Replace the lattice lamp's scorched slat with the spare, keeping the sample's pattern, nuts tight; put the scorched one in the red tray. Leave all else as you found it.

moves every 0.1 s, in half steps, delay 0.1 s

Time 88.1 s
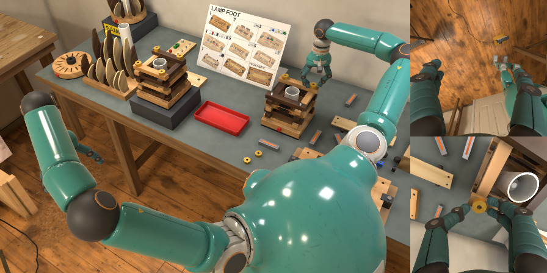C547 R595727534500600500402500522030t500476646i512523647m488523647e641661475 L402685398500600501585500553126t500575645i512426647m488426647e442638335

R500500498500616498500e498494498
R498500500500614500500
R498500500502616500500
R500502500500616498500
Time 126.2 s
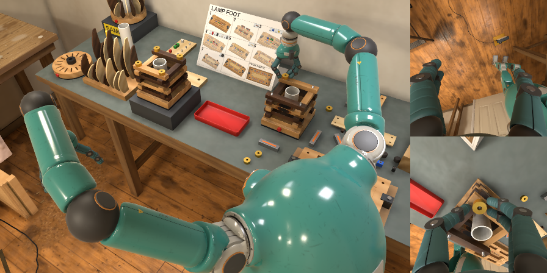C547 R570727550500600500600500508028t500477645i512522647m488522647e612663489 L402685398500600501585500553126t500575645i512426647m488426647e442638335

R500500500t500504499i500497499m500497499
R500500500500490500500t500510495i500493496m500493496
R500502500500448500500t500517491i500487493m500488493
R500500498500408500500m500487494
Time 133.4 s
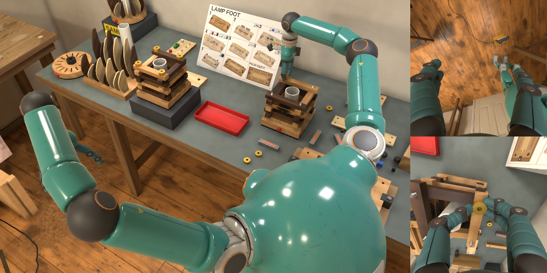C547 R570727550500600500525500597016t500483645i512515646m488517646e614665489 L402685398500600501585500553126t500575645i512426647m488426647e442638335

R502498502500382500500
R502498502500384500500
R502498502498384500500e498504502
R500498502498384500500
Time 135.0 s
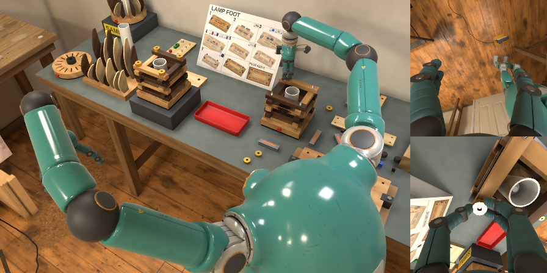C547 R570727551500600501509501400016t500483645i512516646m488517646e615671491 L402685398500600501585500553126t500575645i512426647m488426647e442638335

R498498500500464500500t500499500i500501500m500501500
Rt500498500i500501500m500501500
Rt500497500i500503500m500503500
R500500500t500497500i500503500m500503500
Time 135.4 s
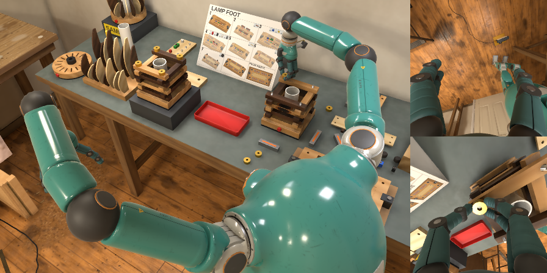C547 R570727551500600500544500410020t500481645i512517646m488518647e614671491 L402685398500600501585500553126t500575645i512426647m488426647e443638335

Ri500503499m500503499
hold
R500500500500504500500t500498500i500502500m500501500
R500498500500510500500i500502501m500501501
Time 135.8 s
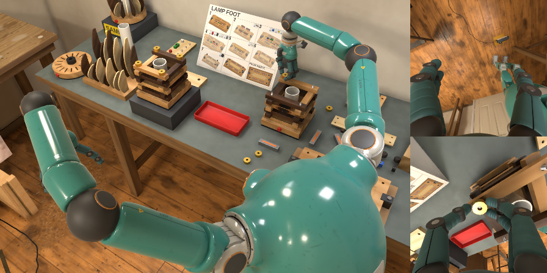C547 R570727551500600500544500410026t500478645i512521646m488522646e614671491 L402685398500600501585500553126t500575645i512426647m488426647e443638335

R500498500500538500500t500498500i500502501
R502498500500580500500m500501500
R502498500500606500500e500490496
R502498500502614500500
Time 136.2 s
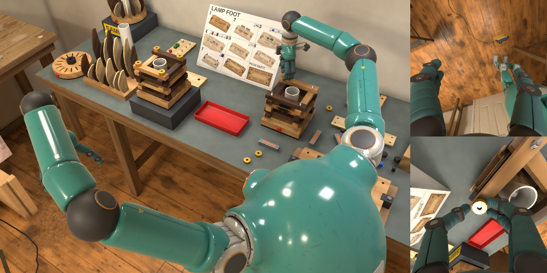C547 R570727551500600500504500400029t500476645i512522647m488523647e614671491 L402685398500600501585500553126t500575645i512426647m488426647e443638335

R502498500502614500500
R502498498500616500500
R500500498500616500500e500494498
R500500498500614500500
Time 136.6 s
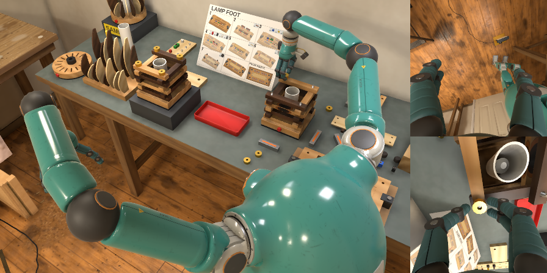C547 R570726551500600500427500432030t500476645i512523647m488523646e615670490 L402685398500600501585500553126t500575645i512426647m488426647e442638335

R500500498500614500500e498490498
R502500500500616500500
R500498500500616500500
R500500498500614500500e498492498
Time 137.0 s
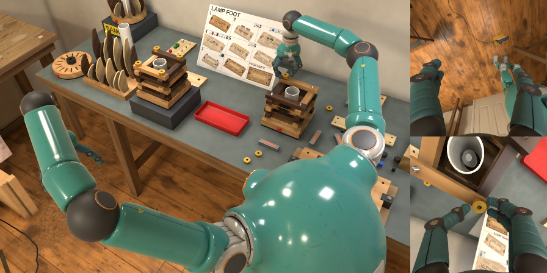C547 R571726551500600500401500511030t500476645i512523647m488523646e614668490 L402685398500600501585500553126t500575645i512426647m488426647e443638335

R500500498500614500500
R498500498500616500500
R498502500500616500500e496492500
R498500500500614498500
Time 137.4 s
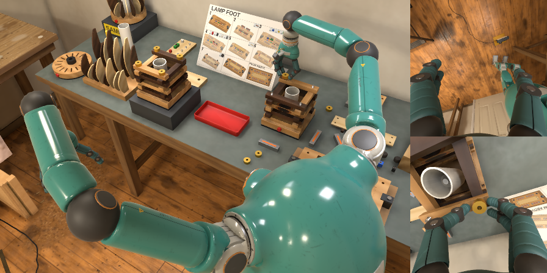C547 R570726550500600500443500582030t500476645i512523647m488523646e614667490 L402685398500600501585500553126t500575645i512426647m488426647e443637335

R498498500502614498500
R498498500502614500500e498490498
R500500500500616500500
R500500500500616500500
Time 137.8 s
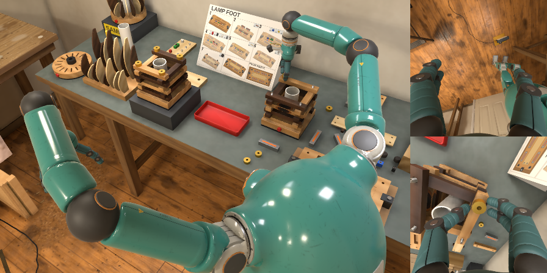C547 R570726550500600500525500597030t500476645i512523647m488523646e613665489 L402685398500600501585500553126t500575645i512426647m488426647e442638335

R498500502502614500500e496490498
R500502502502614500500
R500502500500616500500
R500502500500614500500i500499500e492492499
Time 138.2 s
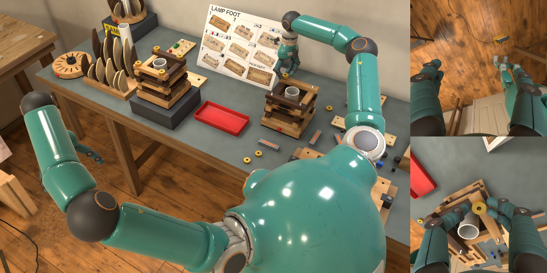C547 R570726550500600500589500545030t500476645i512523647m488523646e612663489 L402685398500600501585500553126t500575645i512426647m488426647e442638335

R500502502500588500500t500509500i500491500m500491500
R500500502500548500500t500512500i500488500m500489500
R502504500500518498500t500508500i500493500m500492500
R502500500500500498500t500504498i500497498m500498499
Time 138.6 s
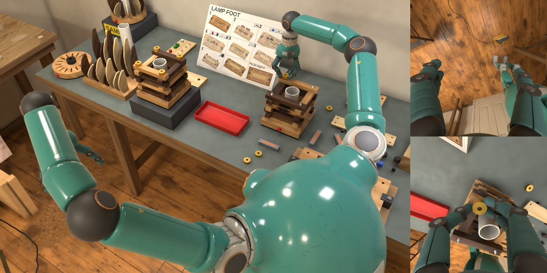C547 R570727550500600500600500493019t500481646i512517647m488518647e611662489 L402685398500600501585500553126t500575645i512426647m488426647e443638335

R500502500500466500500t500511494i500492496m500493496
R500502498500422500500t500518491i500487494m500488494
R502500498500394500500t500517492e506504501
R502500498500384500500t500518492i500485494m500487495
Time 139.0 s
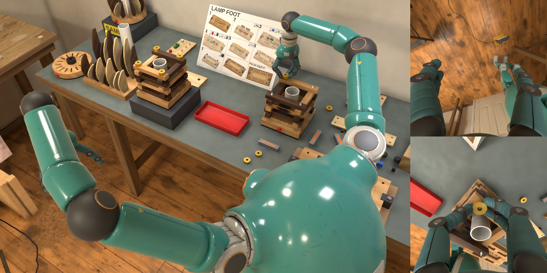C547 R570727550500600500595500530017t500482645i512517646m488516646e612663489 L402685398500600501585500553126t500575645i512426647m488426647e443638335

R502500500498384500500
R502500500498384500500t500515494i500487496m500489497e502506502
R502500500500384500500t500513495i500489496m500491497
R502498500500384502500t500515494i500487496m500490497
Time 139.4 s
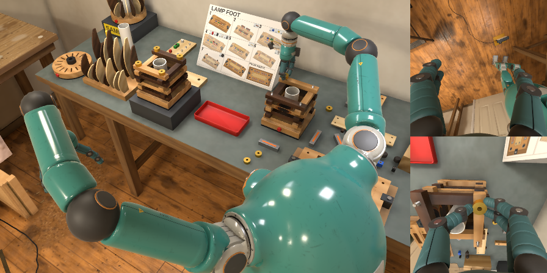C547 R570727550500600500539500592017t500482645i512517646m488516646e613664489 L402685398500600501585500553126t500575645i512426647m488426647e443638335

R502500500498384500500t500517493i500486495m500488496
R502500502498382500500t500513495i500489496m500492497e498504502
R502500502500382500500t500514495m500492497
R502500502500382500500
